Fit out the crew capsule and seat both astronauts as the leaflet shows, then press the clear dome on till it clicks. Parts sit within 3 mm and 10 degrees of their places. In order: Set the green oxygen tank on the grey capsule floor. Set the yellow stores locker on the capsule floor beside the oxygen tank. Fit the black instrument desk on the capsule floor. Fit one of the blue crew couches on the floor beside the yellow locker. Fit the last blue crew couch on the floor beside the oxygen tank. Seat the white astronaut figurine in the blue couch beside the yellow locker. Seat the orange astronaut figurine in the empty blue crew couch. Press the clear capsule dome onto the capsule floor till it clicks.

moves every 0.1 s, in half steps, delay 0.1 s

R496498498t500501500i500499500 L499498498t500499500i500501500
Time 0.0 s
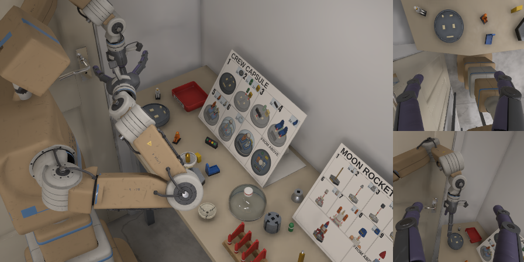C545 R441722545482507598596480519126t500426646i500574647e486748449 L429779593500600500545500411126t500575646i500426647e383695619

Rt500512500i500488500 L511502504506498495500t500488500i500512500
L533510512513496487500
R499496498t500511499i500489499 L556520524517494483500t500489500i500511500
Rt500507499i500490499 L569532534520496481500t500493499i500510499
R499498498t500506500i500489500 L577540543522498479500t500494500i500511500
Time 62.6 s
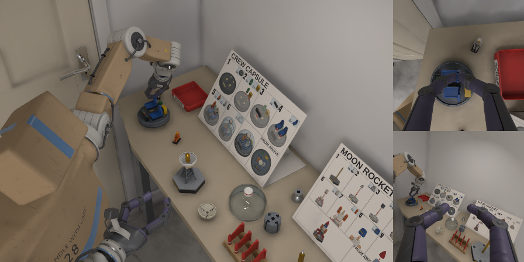C545 R474722420550507586586480452032t500475646i500524647e447748317 L453818621475591533585505552000t500507645i500491646e442720565

L499504498
L500512497498500501500
L499510498t500489495i500520490
L497506500
L497504497
L497506497
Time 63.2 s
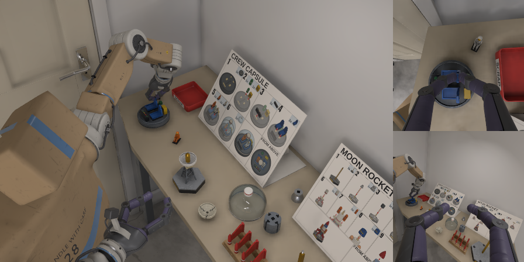C545 R474722420550507586586480452032t500475646i500524647e447748317 L454821621474591532585506552000t500507646i500491646e443723565

L496506498
L496504498
L496502498
L497502497
hold
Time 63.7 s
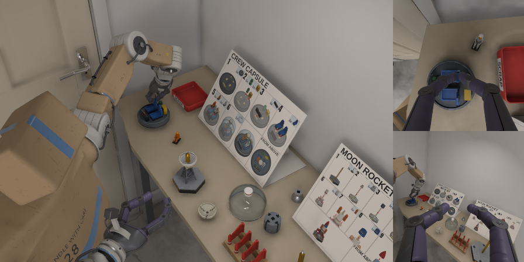C545 R474722420550507586586480452032t500475646i500524647e447748317 L453823621474591532585506552000t500507646i500491646e443725565

hold
hold
L496496498
L496494498t500491496i500515493
Lt500497499i500505498
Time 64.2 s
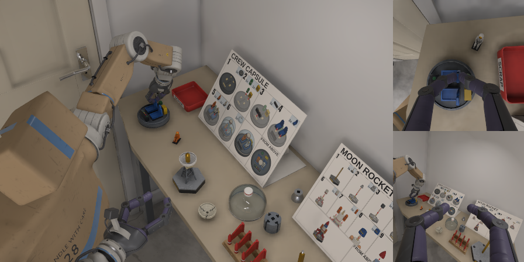C545 R474722420550507586586480452032t500475646i500524647e447748317 L453823621474591532585506552000t500507646i500491646e443725566

Lt500501500i500499500
Lt500503500i500497500
Lt500505500i500495500
L499496498t500507500i500494500
Li500496500
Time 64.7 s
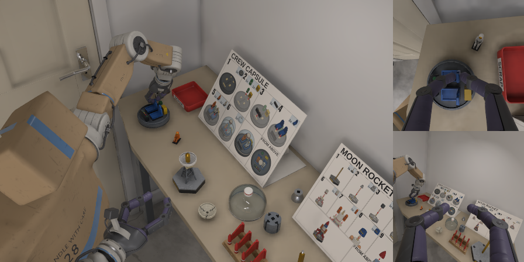C545 R474722420550507586586480452032t500475646i500524647e447748317 L453823621474591532585506552008t500512646i500487646e443724565

Li500499500
L496496498
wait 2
L496488498
L496478498
L497472497
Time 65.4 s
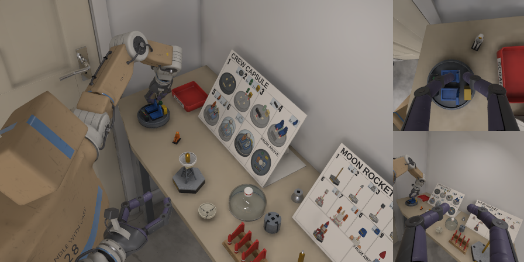C545 R474722420550507586586480452032t500475646i500524647e447748317 L453822621474591532585506552015t500516646i500485646e443724565

L497470500500502500500t500506500i500494500
L494472515500512497500i500493500
L490476535501524494500
L486496556502534493500
L486516571502540493500t500501500
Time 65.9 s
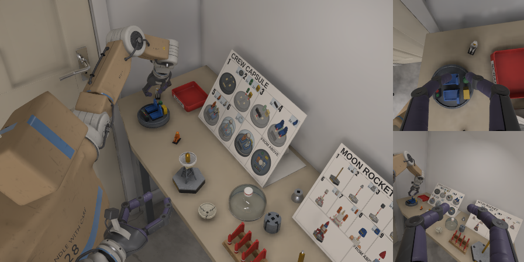C545 R474722420550507586586480452032t500475646i500524647e447748317 L453816625479592534589504544026t500522646i500479646e441718565

L493524576501542494500
L499522568502540496500
L502522550503534497500
L503520529504526499500
L500512510503514500500
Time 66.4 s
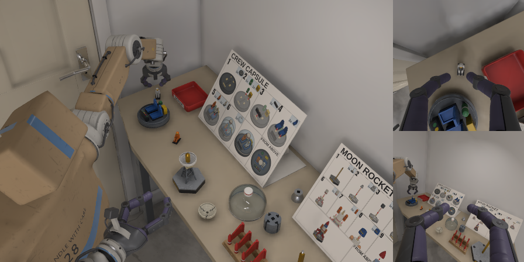C545 R474722421550507586586480452032t500475646i500524647e447748317 L452822643495592539599501511028t500523646i500478647e439728567

hold
hold
hold
L498518510500500497500
L498536520502502496500
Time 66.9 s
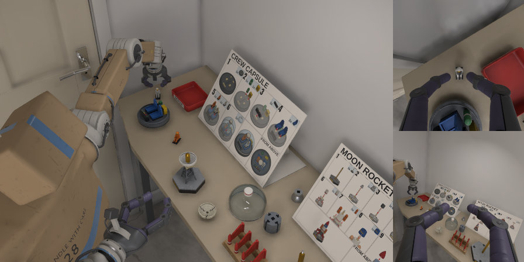C545 R474722420550507586586480452032t500475646i500524647e447748317 L453824644497591540600501505028t500523646i500478647e439731568

L497532515
L497518505
L498508501
L497506500
hold
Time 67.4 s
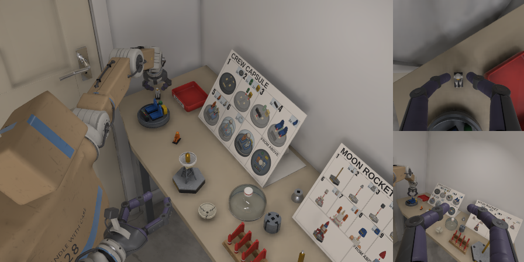C545 R474722420550507586586480452032t500475646i500524647e447748317 L453831648499591541600499504028t500523646i500478647e439741568

L496500498
hold
Lt500495500i500505500
hold
Lt500495500
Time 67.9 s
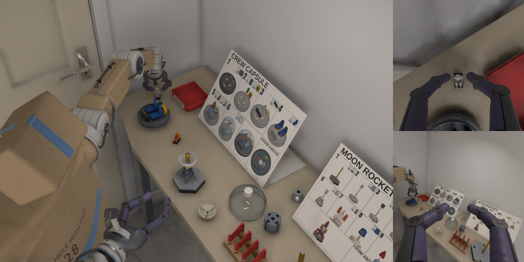C545 R474722420550507586586480452032t500475646i500524647e447748317 L453832648499591541600499504027t500522646i500478647e439742568

Lt500495500i500505500
Lt500495500i500505500
Lt500495500i500505500
Lt500495500i500505500
Lt500495500i500505500
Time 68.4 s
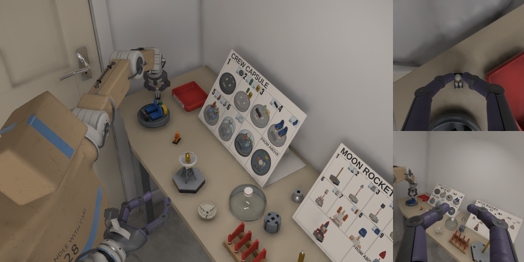C545 R474722420550507586586480452032t500475646i500524647e447748317 L453832648499591541600499504011t500513646i500486647e439742568

Lt500499499i500502499
Lt500496498i500507497
Lt500493496i500511494
Lt500491496i500513494
L496492498i500512495
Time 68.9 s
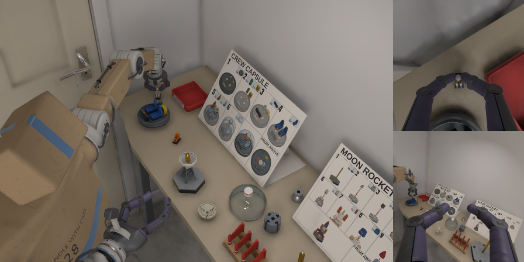C545 R474722420550507586586480452032t500475646i500524647e447748317 L453832648499591541600499504006t500511646i500489646e439742568

L496484498
L497472497
L497460497
L497452497
L496454498
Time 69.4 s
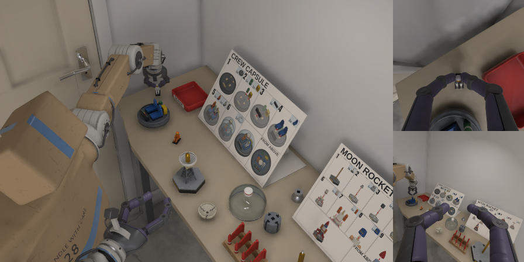C545 R474722420550507586586480452032t500475646i500524647e447748317 L453826648499591541600499504006t500511645i500489646e439737568

L496464498
L497482497
hold
hold
hold
L502474490500514500500
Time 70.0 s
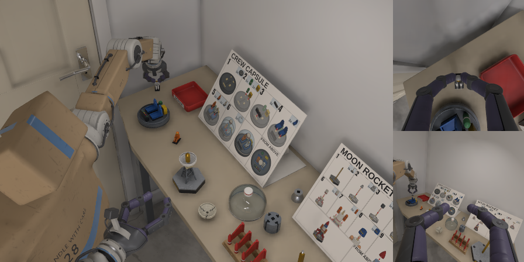C545 R474722420550507586586480452032t500475646i500524647e447748317 L453821648499591541600499504006t500511645i500489646e439731568

L510452481500528500500
L518444465500538500500
L523450450503544500500
L524456438504548502500
L519464432504550505500
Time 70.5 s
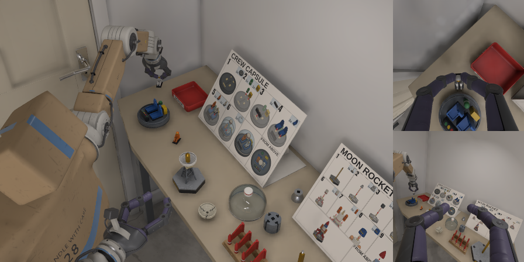C545 R474722420550507586586480452032t500475646i500524647e447748317 L457811641509591541598500478006t500511645i500489646e436716565

L511476431502550506500
L501484429501550504500
L488492429497550503500
L478498430494550502500
L473506436493546501500e472488497
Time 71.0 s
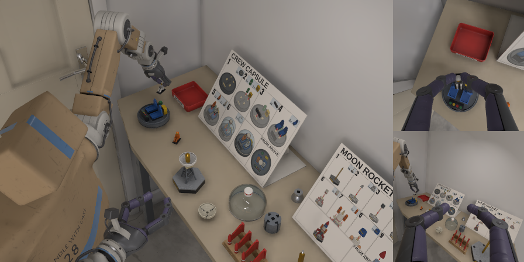C545 R474722420550507586586480452032t500475646i500524647e447748317 L460806623523590536578505437006t500511645i500489646e434701558

L472512448493540498500
L475518464495534497500
L482524478497526497500
L491538489499514498500
L496548495t500494498i500507498
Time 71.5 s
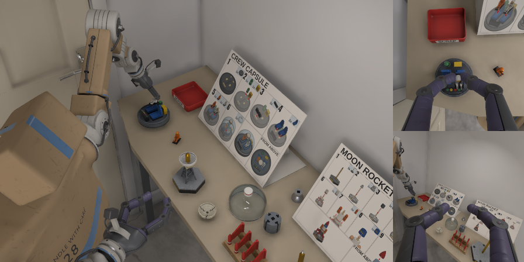C545 R474722420550507586586480452032t500475646i500524647e447748317 L455810610535591523551502414006t500511645i500489646e428702559

L497540497t500497499i500504499
L496524498
Li500505498
L499498498
hold
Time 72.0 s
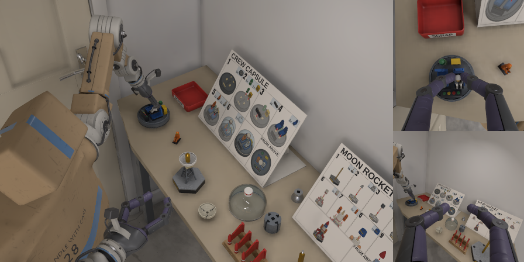C545 R474722420550507586586480452032t500475646i500524647e447748317 L454819610535591522550501413007t500511646i500488646e429708563

hold
L500506500t500496499i500506498
L503512500
L503510500t500495498i500507497
L501506502
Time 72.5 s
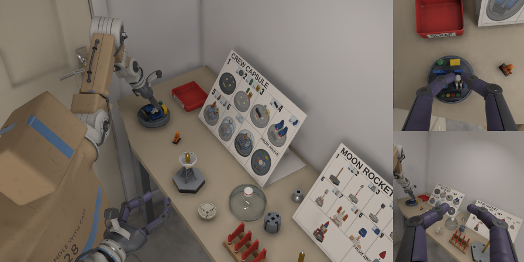C545 R474722420550507586586480452032t500475646i500524647e447748317 L455821610535591521550501413007t500511646i500488646e429710564

L500504500502502499500i500508497
L499504498t500495498
hold
L497502497t500494498i500509497
L499504498
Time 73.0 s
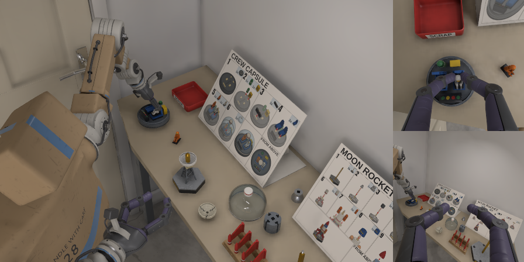C545 R474722420550507586586480452032t500475646i500524647e447748317 L456823610536591522549502413006t500511646i500488646e429711564

L499506498t500492497i500510497
Lt500491496i500511496
hold
hold
L500500497
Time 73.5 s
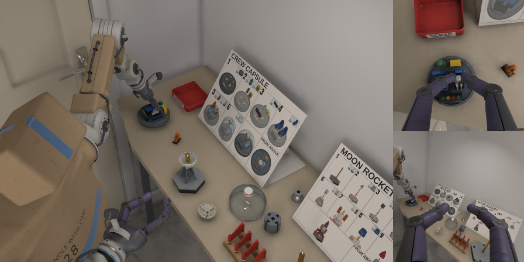C545 R474722420550507586586480452032t500475646i500524647e447748318 L455823611536591522549502413005t500511646i500489645e429712565

L500496497t500493497i500508498
L499496498t500498499i500503499
L497496497t500501500i500499500
L497496497t500504500i500497500
Lt500505500i500495500
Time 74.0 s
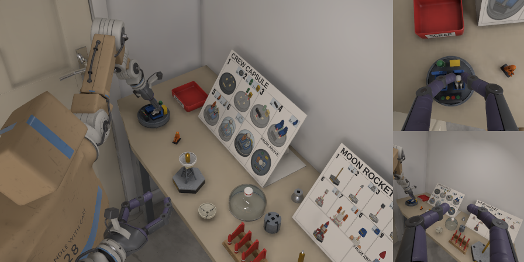C545 R474722420550507586586480452032t500475646i500524647e447748318 L456823610535591522549502413008t500512646i500488646e429711564

Lt500507500i500493500
Lt500505500
Li500497501
hold
hold
L499488498
